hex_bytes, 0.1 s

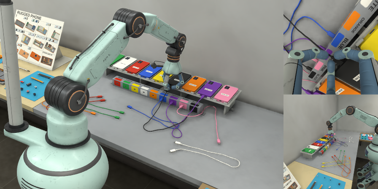R 133 933 1563, -9 99 -10, 51 13 85, 15, tips 0 -15 133, 14 8 132, -14 9 132. Base. Camera 1019, 0 53 85, 100 0 0

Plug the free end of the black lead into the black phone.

800800800800800800E848008008007FE7EA7FB800800800800800800
